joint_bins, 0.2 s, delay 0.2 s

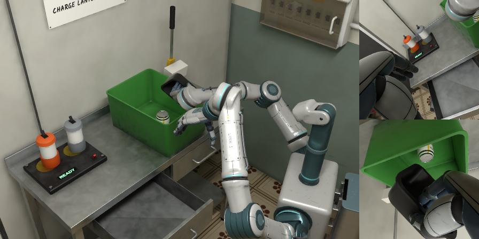R joints 131 29 69 80 8 135 75, 606 -289 1251, 19 -98 10, 54 2 -84, 0, tips 16 43 121, 22 58 122, 3 53 123, -12 53 119, -27 53 107. L joints 151 39 90 84 -23 -127 84, 417 116 1346, 0 0 -100, -98 21 0, 93, tips 15 10 122, 21 -103 119, 4 -105 123, -13 -106 119, -28 -102 98. Torso joints 748. Camera 72 1112 2205, 30 -74 -60, -93 -37 0

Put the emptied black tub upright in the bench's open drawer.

122 122 144 118 142 134 134 0 128 128 128 128 128 128 128 128 128 128 128 128 128 128 128 128 128 128 128 128 128 128 255 128 128 128 128 128 128 128 128 128 128 128 128 128 128 128 128
